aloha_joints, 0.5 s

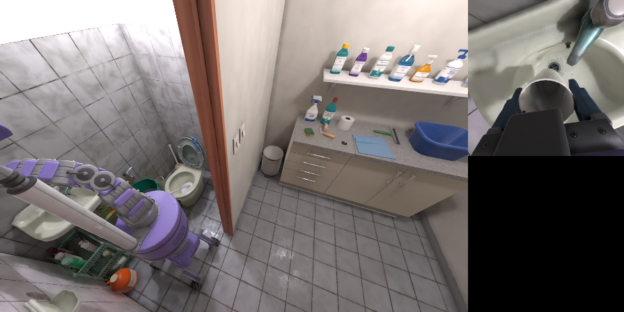R joints 8 17 -16 15 17 18 20, 676 120 902, 20 -3 -98, -13 -99 1, 76. Torso joints 20. Base. Camera -596 153 1785, 26 -64 -73, -94 -35 -3
[0.137, 0.294, -0.286, 0.259, 0.302, 0.323, 0.342, 0.81, 0.020, 0.000, 0.000, 0.000]

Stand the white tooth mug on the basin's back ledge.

[0.192, 0.395, -0.308, 0.087, 0.134, 0.452, 0.416, 0.78, 0.020, 0.000, 0.000, 0.001]
